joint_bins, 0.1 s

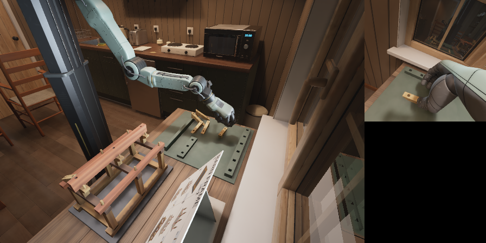R joints 20 25 64 6 -49 14, 746 -191 53, 16 22 -96, 85 -53 2, 35, tips 19 29 149, 31 83 150, 9 83 150, -14 49 79. Torso joints 776. Base. Camera 533 -960 594, -1 82 -57, 100 1 -2

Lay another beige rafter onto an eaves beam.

128 129 122 128 133 127 77 128 128 128 128 128 128 128 128 128 128 128 128 128 128 128 128
